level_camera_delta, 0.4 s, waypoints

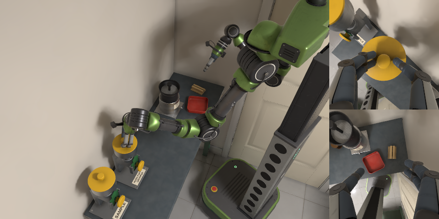R 258 1074 1306, -30 94 17, 50 0 87, 90, tips 0 -54 146, 12 53 147, -12 53 147. L -192 1058 746, -30 95 -8, -25 1 97, 37, tips 0 28 145, 12 -26 147, -12 -26 147. Base. Camera 1376, 0 75 66, 100 1 0

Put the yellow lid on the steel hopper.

R500500500500500500501t500500500i500500500m500500501 L503489500500500501509t500505500i500494500m500494500 B500500500
